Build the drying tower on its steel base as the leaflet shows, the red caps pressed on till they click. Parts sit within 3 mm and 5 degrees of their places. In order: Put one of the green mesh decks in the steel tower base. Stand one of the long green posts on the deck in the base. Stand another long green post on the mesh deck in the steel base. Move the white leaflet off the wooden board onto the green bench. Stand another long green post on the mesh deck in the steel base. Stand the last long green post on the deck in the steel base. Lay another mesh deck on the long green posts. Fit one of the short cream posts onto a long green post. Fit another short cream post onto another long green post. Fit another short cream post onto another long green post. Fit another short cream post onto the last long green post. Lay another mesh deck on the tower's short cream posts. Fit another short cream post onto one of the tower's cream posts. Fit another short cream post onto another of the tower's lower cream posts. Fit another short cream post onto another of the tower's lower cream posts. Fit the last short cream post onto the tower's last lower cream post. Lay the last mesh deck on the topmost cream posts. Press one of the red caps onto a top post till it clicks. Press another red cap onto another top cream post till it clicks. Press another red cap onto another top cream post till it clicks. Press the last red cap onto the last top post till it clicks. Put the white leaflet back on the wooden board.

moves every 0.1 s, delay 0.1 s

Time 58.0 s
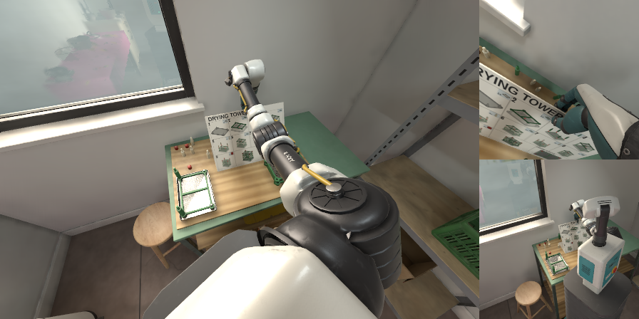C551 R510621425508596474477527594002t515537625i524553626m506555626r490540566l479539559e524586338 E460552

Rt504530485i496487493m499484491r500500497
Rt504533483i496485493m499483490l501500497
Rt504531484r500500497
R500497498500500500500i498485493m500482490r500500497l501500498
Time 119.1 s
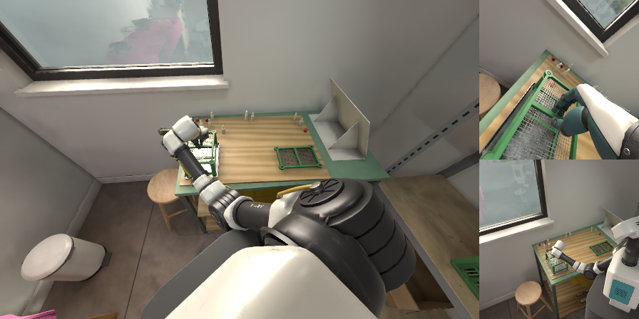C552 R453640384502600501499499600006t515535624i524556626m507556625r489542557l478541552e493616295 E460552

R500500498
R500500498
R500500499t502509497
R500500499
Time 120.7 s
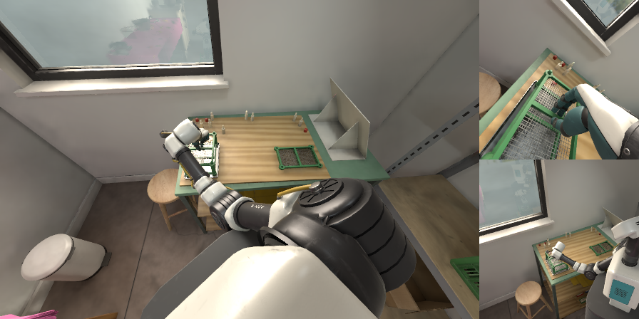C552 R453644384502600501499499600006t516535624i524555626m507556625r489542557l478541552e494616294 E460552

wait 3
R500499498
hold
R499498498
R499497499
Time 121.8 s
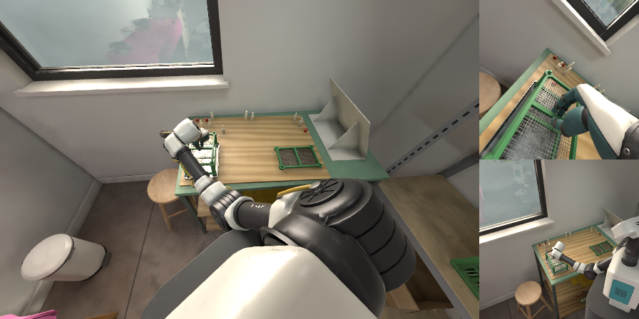C552 R453644385502600501499499600006t516535624i524555626m507556625r489542557l478541552e494616294 E460552

hold
R501499499
R500500499
R500501499
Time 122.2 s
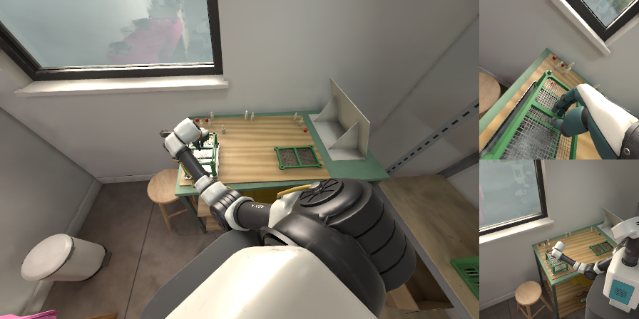C552 R453643385502600501499499600006t516535624i524555626m507556625r489542557l478541552e494616294 E460552

hold
R500500498
R500501499
hold
R500500498
R501499496
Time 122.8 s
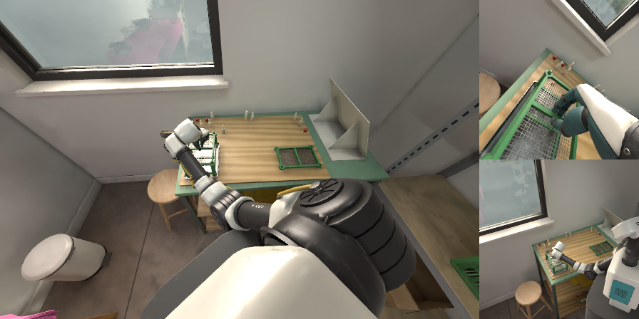C552 R453644385502600501499499600006t516535624i524555626m507556625r489542557l478541552e494616295 E460552

R500498497
hold
R498497497
hold
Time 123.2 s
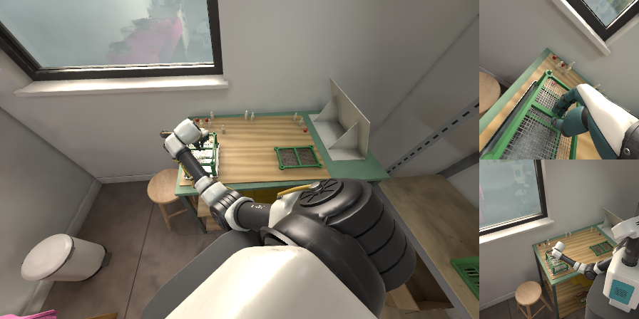C552 R453644384502600501499499600006t516535624i524555626m507556625r489542557l478541552e494617294 E460552

R499498497
R500499499
R499500499
R500500499
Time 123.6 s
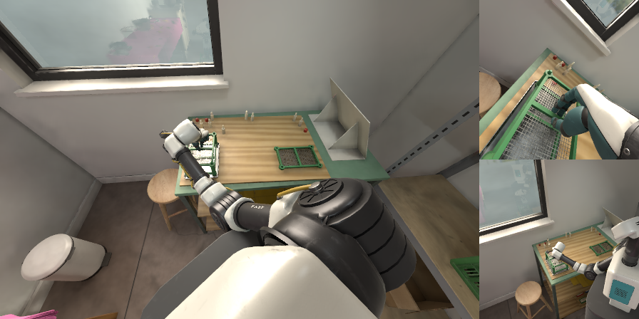C552 R453644384502600501499499600006t516535624i524555626m507556625r489542557l478541552e494617294 E460552

R500500499
R500499499
R498498498
R498498498
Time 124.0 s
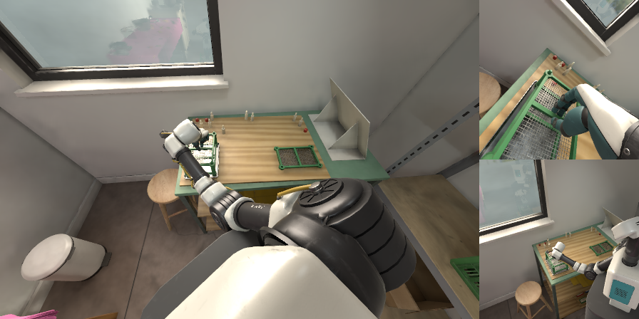C552 R453644384502600501499499600006t516535624i524555626m507556625r489542557l478541552e494616294 E460552

R498497499
R499497501
R500497501
R501498500
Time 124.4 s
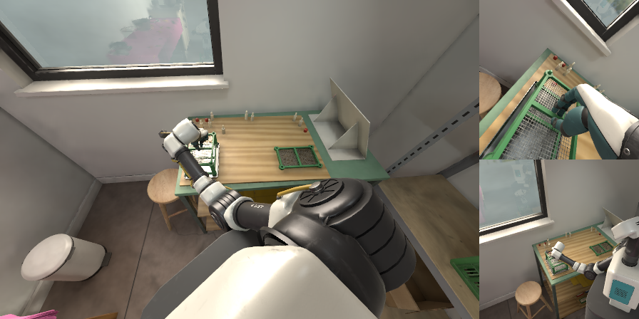C552 R452643385502600501499500600006t516535624i524555626m507556625r489542557l478541552e493616294 E460552

R500499499
R500500498
R500500498
hold
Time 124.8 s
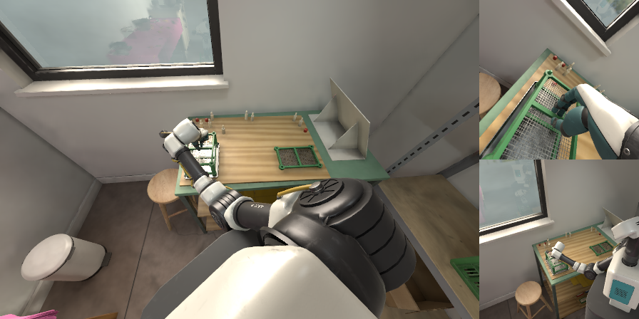C552 R452644385502600501499499600006t516535624i524555626m507556625r489542557l478541552e494616295 E460552

R499500499
hold
R500498500
hold
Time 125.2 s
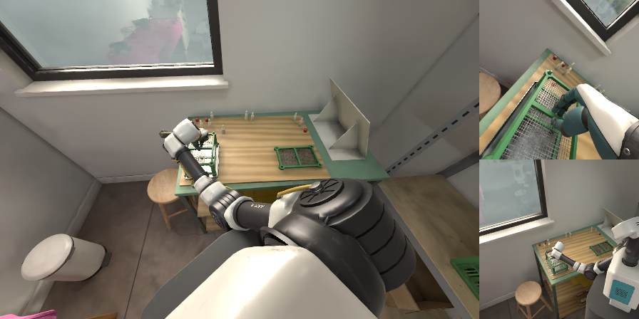C552 R452644385502600501499499600006t515535624i524555626m507556625r489542557l478541552e493616295 E460552

R500497500
R501497500
hold
R502496499
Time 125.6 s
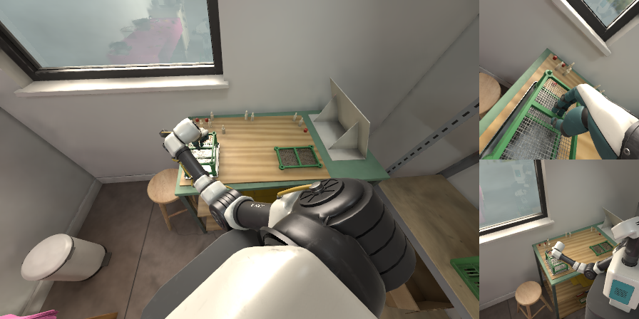C552 R453644385502600501499499600006t516535624i524555626m507556625r489542557l478541552e494616295 E460552

R503496498
hold
R501499498
R500500499
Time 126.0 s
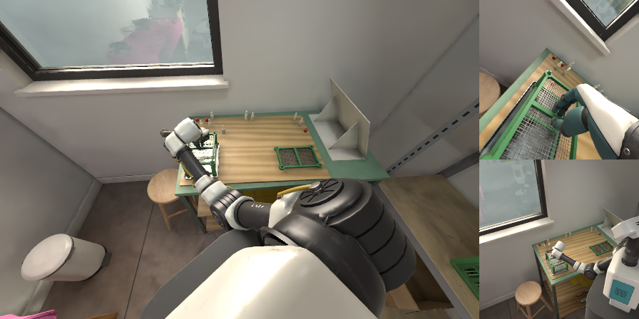C552 R454643385502600501499499600006t516535624i524555626m507556625r489542557l478541552e494616295 E460552

hold
R500500499
R500500499
R500501498
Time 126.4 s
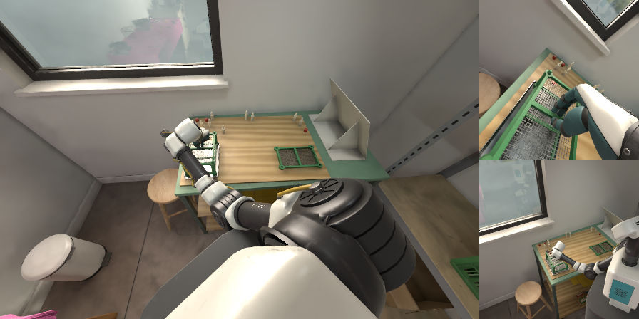C552 R453644385502600501498499600006t516535624i524555626m507556625r489542557l478541552e494616295 E460552

hold
hold
R500499498
R501499498
R501498497
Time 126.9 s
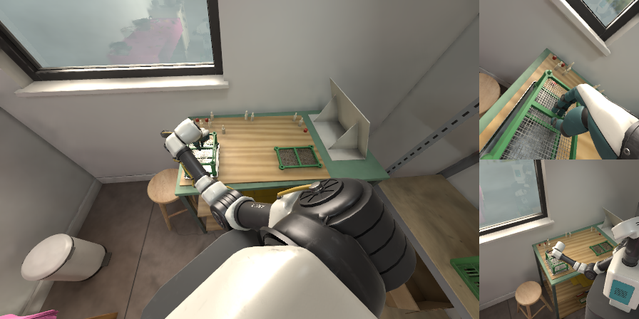C552 R453644385502600501499499600006t516535624i524555626m507556625r489542557l478541552e494616295 E460552

R501497496
hold
hold
R498496498
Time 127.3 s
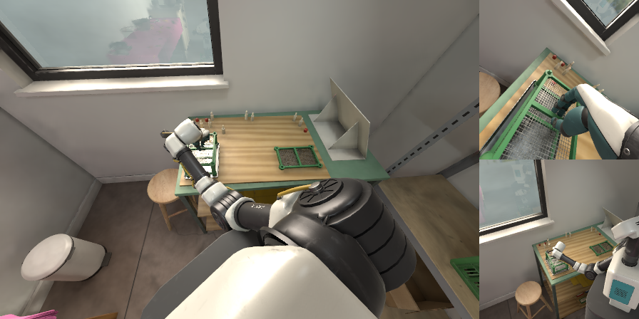C552 R454643384502600501499499600006t516535624i524555626m507556625r489542557l478541552e494617294 E460552

R498497498
R498498498
R499500498
R500500498
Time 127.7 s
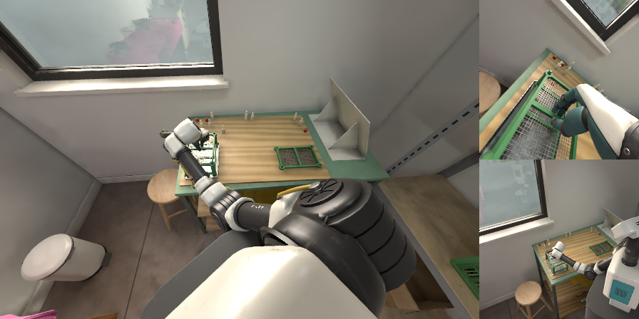C552 R453643384502600501499499600006t516535624i524555626m507556625r489542557l478541552e494617294 E460552

R500500499
R500501499
hold
R501500498
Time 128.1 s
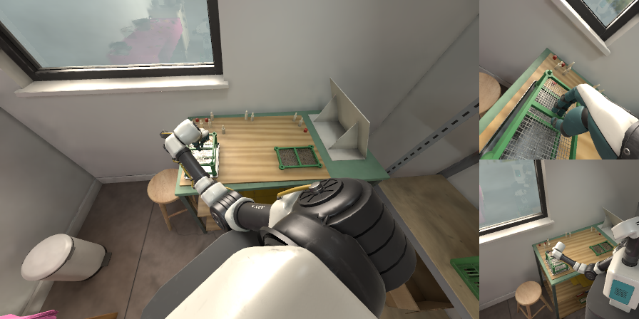C552 R453644384502600501499499600006t516535624i524555626m507556625r489542557l478541552e494617294 E460552

R501498497
R500498496
R499498497
R497497498
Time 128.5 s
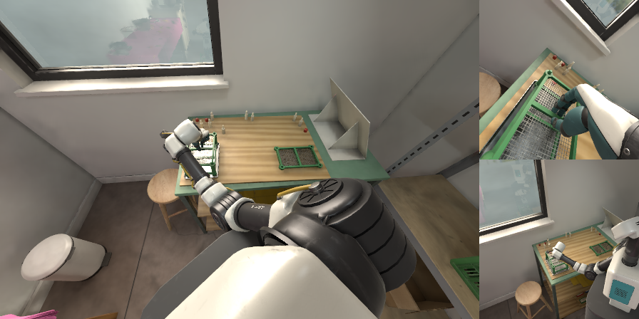C552 R453644384502600501499499600006t516535624i524555626m507556625r489542557l478541552e494617294 E460552

R498498499
R498497500
R499496500
R499497500
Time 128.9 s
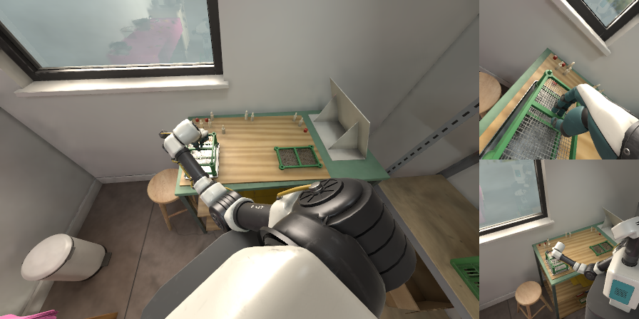C552 R453643384502600501499499600006t516535624i524555626m507556625r489542557l478541552e494616294 E460552

R499499499
hold
R500500498
hold
